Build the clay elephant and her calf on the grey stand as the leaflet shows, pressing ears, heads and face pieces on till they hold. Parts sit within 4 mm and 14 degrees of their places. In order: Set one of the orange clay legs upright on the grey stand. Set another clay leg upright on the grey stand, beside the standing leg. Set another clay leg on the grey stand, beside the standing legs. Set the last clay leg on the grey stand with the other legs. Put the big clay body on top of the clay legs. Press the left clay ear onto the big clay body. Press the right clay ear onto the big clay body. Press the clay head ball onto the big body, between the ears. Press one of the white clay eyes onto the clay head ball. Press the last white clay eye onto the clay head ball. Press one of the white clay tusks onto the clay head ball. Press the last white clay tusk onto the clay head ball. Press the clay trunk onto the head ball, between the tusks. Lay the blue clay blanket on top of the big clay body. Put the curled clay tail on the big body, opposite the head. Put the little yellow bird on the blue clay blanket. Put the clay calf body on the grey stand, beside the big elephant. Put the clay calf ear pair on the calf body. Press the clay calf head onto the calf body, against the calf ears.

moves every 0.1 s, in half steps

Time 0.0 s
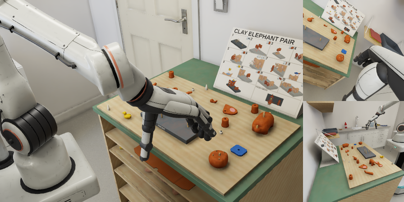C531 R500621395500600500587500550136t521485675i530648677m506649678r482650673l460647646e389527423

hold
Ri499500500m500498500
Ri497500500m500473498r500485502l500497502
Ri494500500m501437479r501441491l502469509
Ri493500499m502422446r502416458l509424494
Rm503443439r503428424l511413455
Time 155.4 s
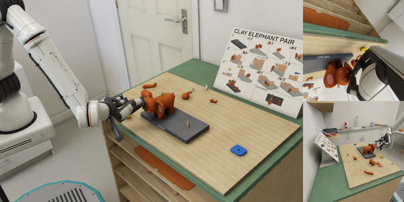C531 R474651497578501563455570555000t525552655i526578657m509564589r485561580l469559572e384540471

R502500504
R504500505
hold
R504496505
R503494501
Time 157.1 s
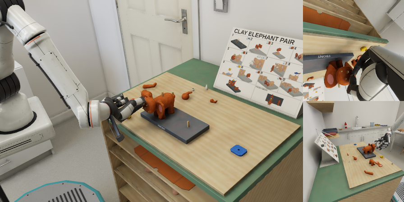C531 R475651497578501563455570555000t524552654i526578657m509564589r485561580l469559572e384540471

R518500517
hold
R499500498
R493498492
R493498492
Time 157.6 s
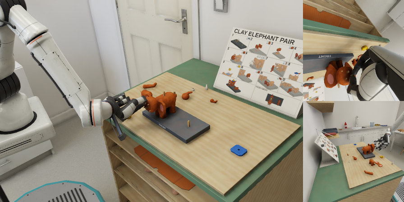C531 R476651498578501563455570555000t524552655i526579657m509564589r485561580l469559572e385541471

hold
hold
R495496498t501507497i501492496
R492496497t500502499i500497499
R491498493t500499500i500501500
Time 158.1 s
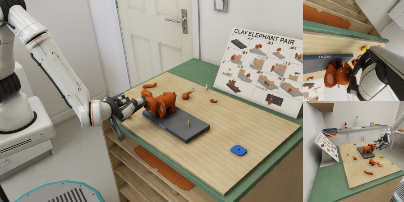C531 R475651497578501563455570555000t524553655i526579658m509564589r485561580l469559572e384541471

R488498492t500498500
R488498492t500496500i500502499
R485498491t500496500i500504499m500500502r500499501l500499501
R481498486t500492500i499509499m500499508r501497504l501497504
R476500484t500494500m500499508r501496506l501497508
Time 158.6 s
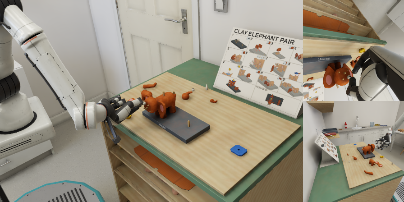C531 R471651494578501563455570555006t524547655i525586657m509563594r486559582l469557575e383540470

R474500483m500500509r500498509l501499506
R475494482499498498500m500500508r500499506l501499504
R481472484494492496500m500500503l501500502
R489446489486482493500m500500503r500500503l500500502
R505420502476472488500m500500503r500500503l500500503
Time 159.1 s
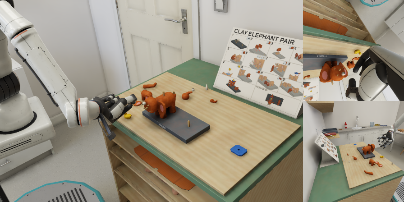C531 R466644490572502569454576546011t524544655i525589657m509562602r486557591l469556581e377537470

R520408518467464483500m500500503r500500503
R540408535459456480500m500500502r500500502l501500502
R557420550457452479500m500500501l501500502
R568436561456450477500r500500501
R570452567458450476500
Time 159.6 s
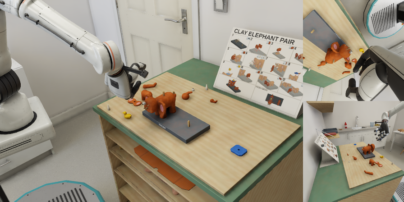C531 R478624503539523589462592493010t524544655i525589657m509562605r486557594l470556585e373532482

R573466568458452476500
R573476569458452476500
R573484574458452476500
R573494574455454475500
R572502577455454475500
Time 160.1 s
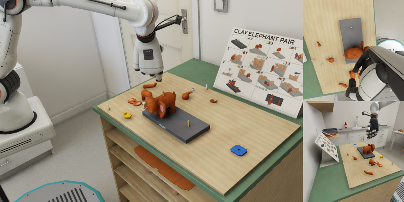C531 R496622521506555583496583445010t524544655i525589657m509562605r486557594l470556585e386537491

R569510575457454474500
R568520576457454474500
R568528576457454474500
R565538575458454476500
R562550574457454474500
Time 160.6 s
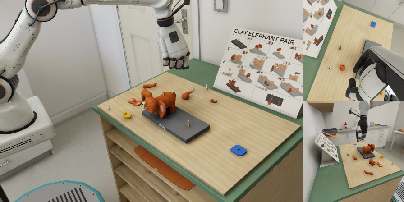C531 R514631540488584552543552426010t524544655i525589657m509562605r486557594l470556585e400549506

R559564571457452474500
R554574569457454474500
R547590563460456475500
R540600555462458476500
R527596539470466480500
